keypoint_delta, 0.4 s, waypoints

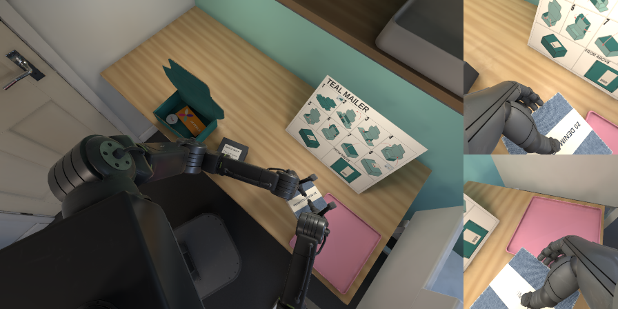R 300 792 86, 6 72 69, 62 51 -59, 55, tips 13 6 105, 18 73 106, 4 73 105, -10 73 102, -23 75 92. L 259 792 162, 61 72 -33, 14 -51 -85, 55, tips 12 -6 105, 17 -73 105, 3 -73 105, -10 -73 102, -23 -74 92. Base. Camera 1736, 1 94 34, 100 -1 0

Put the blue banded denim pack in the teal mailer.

R498499502509506493490492511t500500500i500500500m500489499r500500500l500500500 L500499498499506512504492485t500499500i500500500m501512498r500500500l500499500 B492515509
